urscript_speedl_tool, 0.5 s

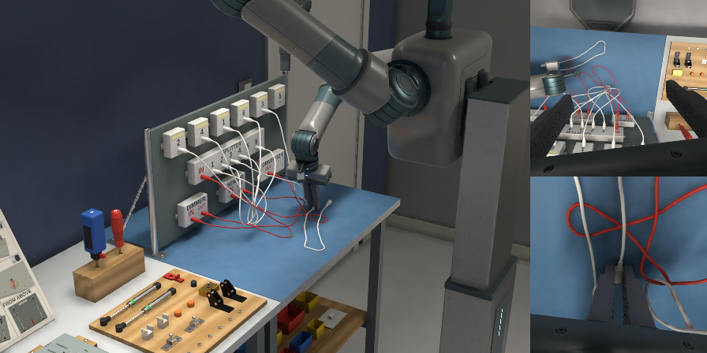R 149 993 2145, 14 94 31, -91 0 42, 10. L 70 441 1834, 0 100 0, -36 0 -93, 128. Base. Camera 1909, 0 38 92, 100 1 0

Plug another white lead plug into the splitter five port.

speedl(in_tool([-0.047, 0.014, -0.162, -0.17, 0.00, -0.46]), a=5) # right
rq_move(255) # right
speedl(in_tool([0.000, 0.000, 0.000, 0.00, 0.00, 0.00]), a=5) # left
rq_move(0) # left
set_base([0.000, 0.000, 0.000])
